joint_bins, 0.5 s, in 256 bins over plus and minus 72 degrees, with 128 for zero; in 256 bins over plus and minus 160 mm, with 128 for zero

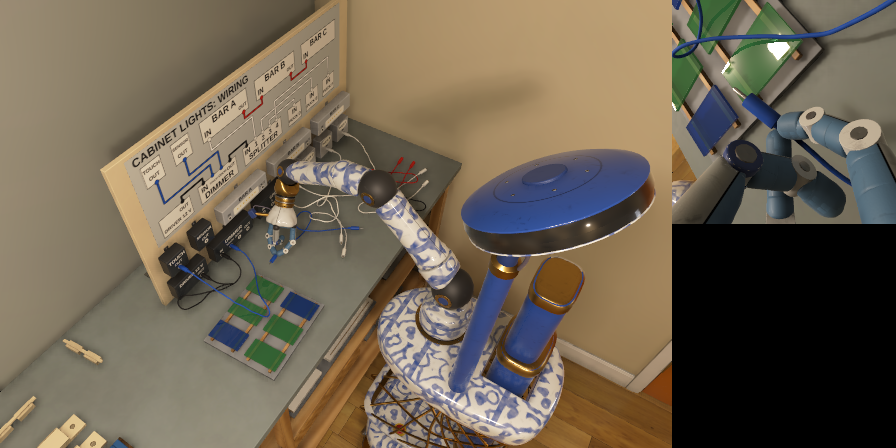R joints 0 41 -3 76 36 78 59, 573 117 85, -16 56 -82, 22 -79 -58, 12, tips 0 28 100, 6 0 142, -7 0 142. Torso joints 477. Base. Camera -136 831 1360, 37 -54 -76, -83 -56 0

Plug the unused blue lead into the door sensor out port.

126 127 129 130 128 127 129 22 128 128 128 128 128 128 128 128 128 128 128 128 128
